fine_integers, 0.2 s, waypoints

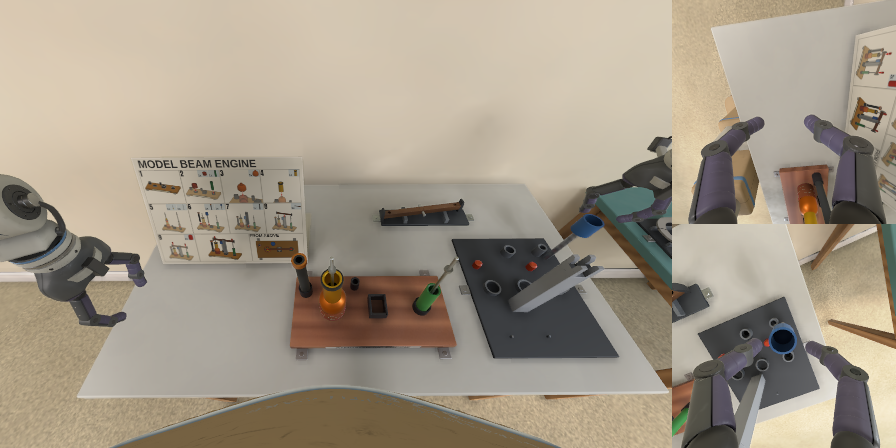R 444 -579 982, 15 -7 -99, -41 -91 0, 51, tips 0 -34 146, 0 33 147. L 268 372 952, 0 0 -100, 100 -8 0, 47, tips 0 32 146, 0 -31 147. Base. Head 0 52. Camera 95 -1 1385, 62 0 -79, 0 -100 0
44367,-57887,98213,30257,-6447,2565,5067,0,-3394,14639,0,3332,14673,26785,37236,95229,-23011,-21337,9,4662,0,3203,14601,0,-3119,14687,0,0,0,-4,9002

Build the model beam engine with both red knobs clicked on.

44445,-57717,97699,30254,-6443,2567,5161,0,-3456,14628,0,3341,14667,26785,37236,95227,-23047,-21376,75,4744,0,3233,14592,0,-3185,14689,1,1,-1,-25,9004
